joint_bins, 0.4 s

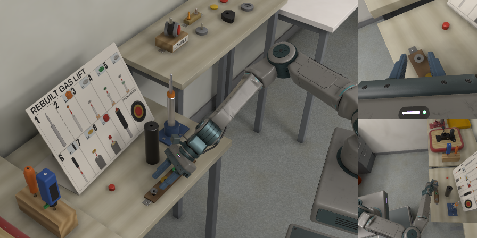R joints 38 89 66 104 44 -21 49, 653 211 66, 51 60 -62, 77 -63 2, 42. Torso joints 520. Camera 166 1239 1355, 28 -69 -67, -93 -38 0

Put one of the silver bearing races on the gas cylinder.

120 139 125 114 122 131 127 97 128
